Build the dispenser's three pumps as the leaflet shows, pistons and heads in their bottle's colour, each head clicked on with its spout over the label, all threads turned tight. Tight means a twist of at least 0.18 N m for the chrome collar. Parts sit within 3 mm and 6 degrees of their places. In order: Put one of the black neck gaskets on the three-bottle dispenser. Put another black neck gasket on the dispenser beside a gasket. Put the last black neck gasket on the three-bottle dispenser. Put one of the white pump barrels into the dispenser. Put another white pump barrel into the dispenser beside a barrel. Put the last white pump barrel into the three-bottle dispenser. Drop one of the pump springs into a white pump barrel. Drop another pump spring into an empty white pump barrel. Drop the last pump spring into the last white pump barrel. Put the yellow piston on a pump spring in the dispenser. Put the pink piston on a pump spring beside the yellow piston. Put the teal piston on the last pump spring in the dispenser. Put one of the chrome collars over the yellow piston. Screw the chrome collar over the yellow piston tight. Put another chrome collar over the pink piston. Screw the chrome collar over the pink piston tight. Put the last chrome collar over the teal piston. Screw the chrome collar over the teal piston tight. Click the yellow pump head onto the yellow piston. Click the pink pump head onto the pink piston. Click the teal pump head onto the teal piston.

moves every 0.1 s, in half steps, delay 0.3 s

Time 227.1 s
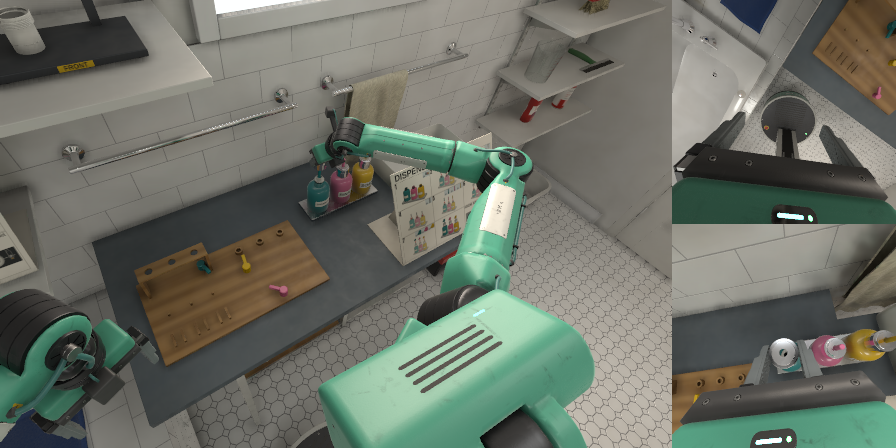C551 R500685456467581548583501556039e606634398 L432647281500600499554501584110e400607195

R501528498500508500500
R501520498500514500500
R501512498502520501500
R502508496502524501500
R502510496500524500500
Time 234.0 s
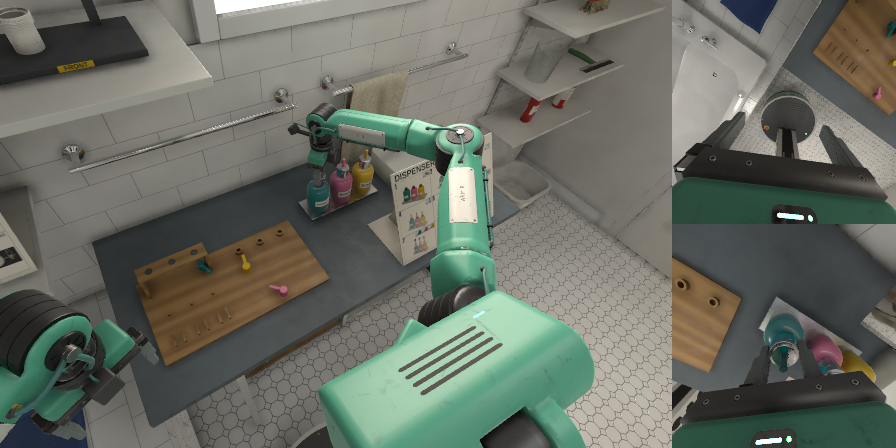C551 R501701454499600500525500597039e579627406 L432647281500600499554501584110e400607195

hold
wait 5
R501496498500500500510
R501496498500500500508
hold
R500500496500474500500
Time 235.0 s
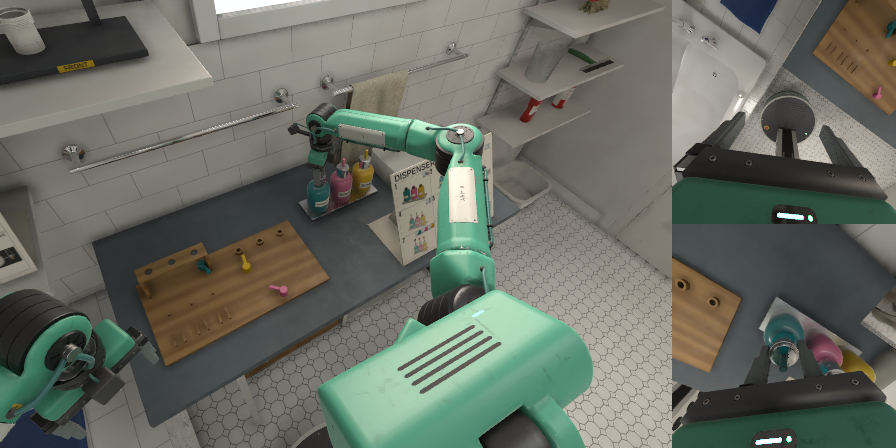C551 R501701454499600500525500597039e579627406 L432647281500600499554501584110e400607195

R500502496502430501500
R499502497502398501500
R501500498500390500500
R501498498501390498500e493500501
R502498496500390500500
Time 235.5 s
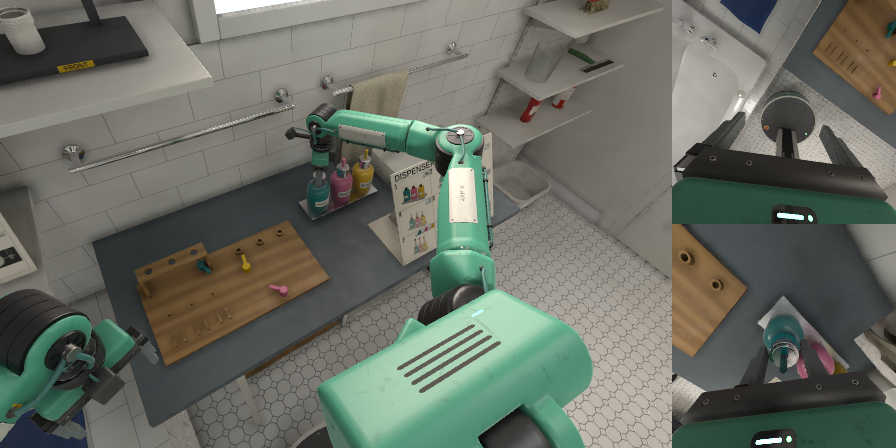C551 R501702455499600500491500600047e580627406 L432647281500600499554501584110e400607195

R500496496500388500500
R501496498500388500500
R501498498500388500500e493498501
R499498497500390500500
R499496497502390501500
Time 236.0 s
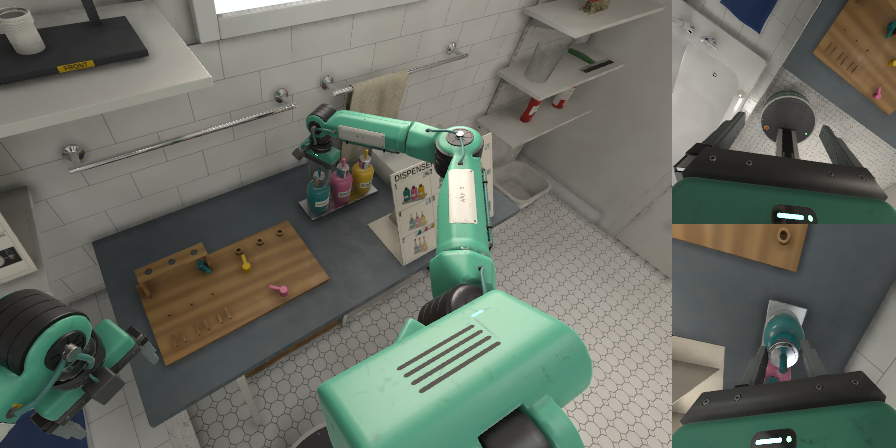C551 R501702454500600500410500544047e580629406 L432647281500600499554501584110e400607195

R502498496500390500500
R502496496500390500500e495502502
R502496496500388500500
R501496498500388500500
R501498498500390500500e496500500
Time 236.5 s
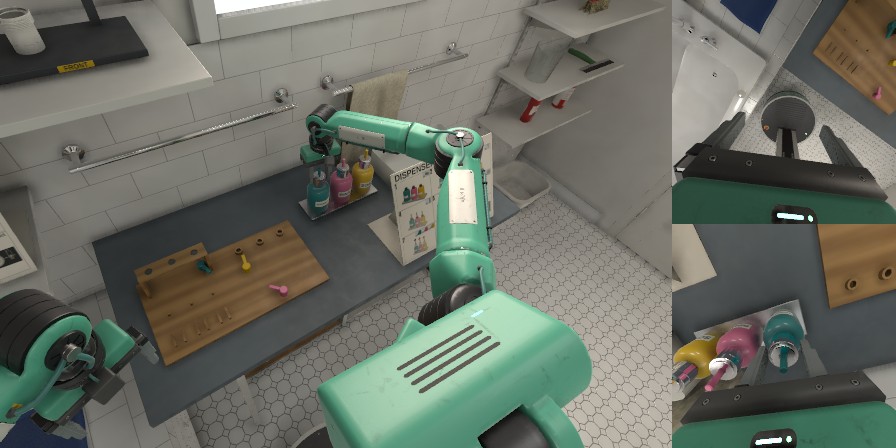C551 R501702455500600500416500446047e580629406 L432647281500600499554501584110e400607195

R499498497500390500500
R499496497500388500500
R502498496500388500500
R502498496500388500500e492500502
R499496497500388500500
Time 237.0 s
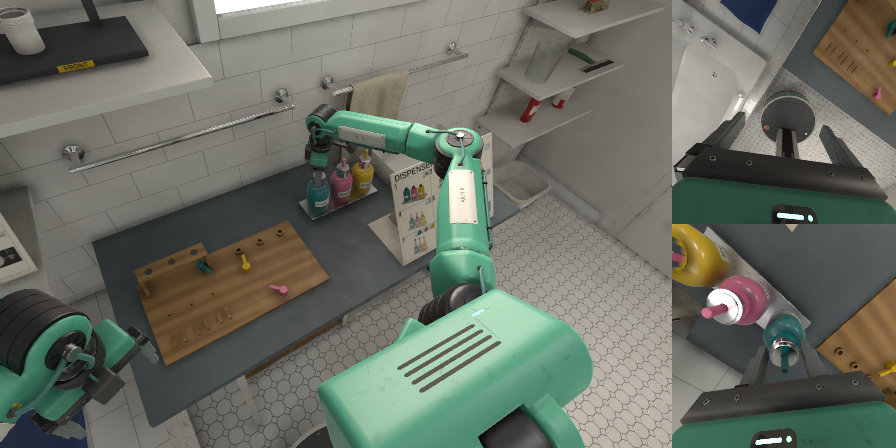C551 R501702455500600500503500400047e580629406 L432647281500600499554501584110e400607195

R499496497500390500500
R502498496500390500500
R502498496500390500500e492500502
R501496498500390500500
R499496497500388500500
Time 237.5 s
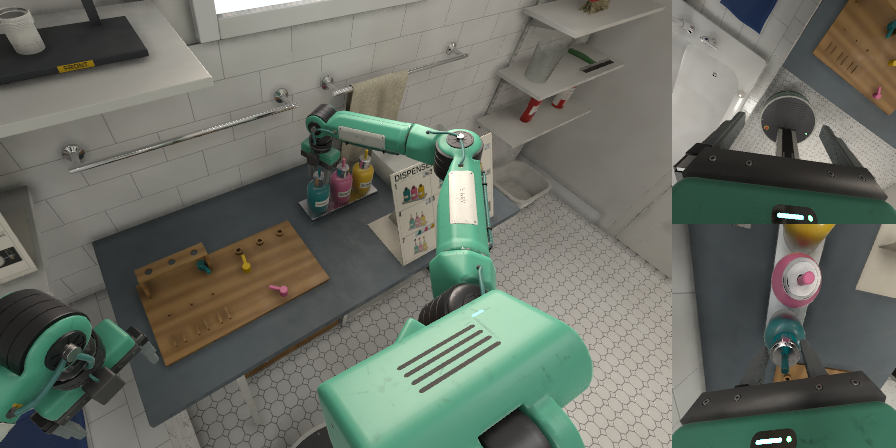C551 R501702455500600500587501451047e580630406 L432647281500600499554501584110e400607195

R500498496500388500500
R501498498500390500500e496498500
R501496498500418500500
R499496497500460500500
hold
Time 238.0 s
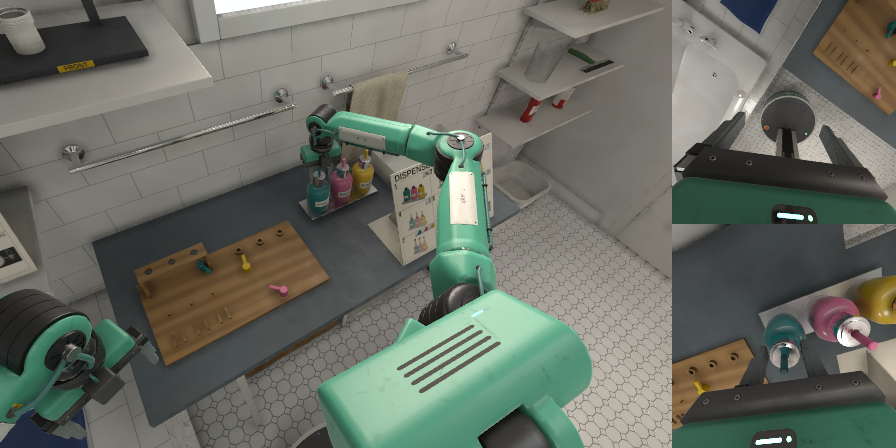C551 R501702454499600500587501549047e581631406 L432647281500600499554501584110e400607195

R501496498500500500487
hold
hold
hold
hold
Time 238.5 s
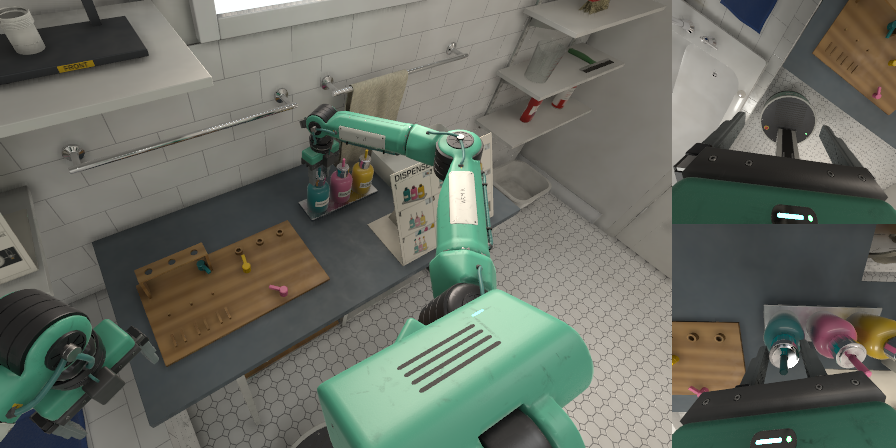C551 R501702455499600500570501571039e580631406 L432647281500600499554501584110e400607195

R500496496500530500494
R500496496500574500500
R500496496500602500500
R500496496500610500500
R500496496500610500500e493494501
R500496496500610500500
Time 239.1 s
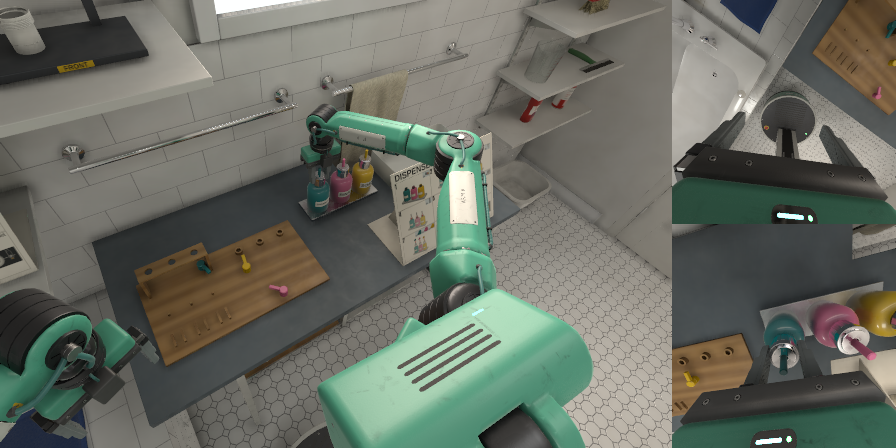C551 R501702455499600500591501542039e580631406 L432647281500600499554501584110e400607195

R499496497500610500500
R499496497500612500500
R499496497500612500500e490492501
R497496496500610500500
R497496496500610500500
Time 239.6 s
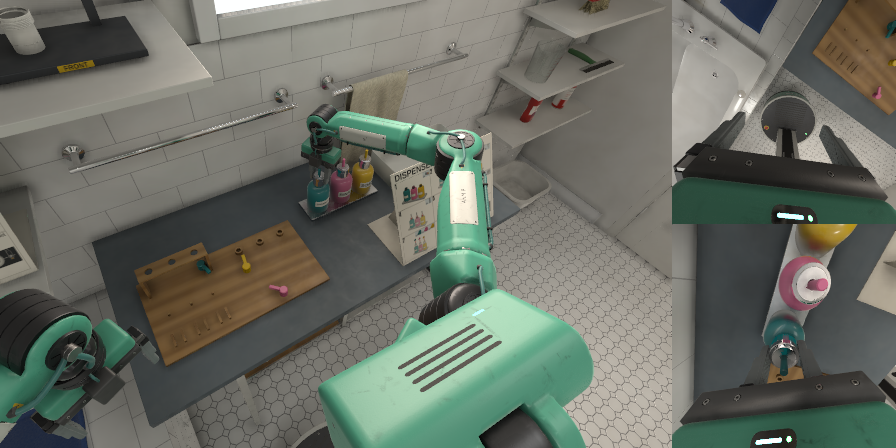C551 R501702455499600500589501454039e581631406 L432647281500600499554501584110e400607195

R497496496500612500500
R496496498500612500500
R496496498500612500500e487494502
R496496498500612500500
R498496499502612501500
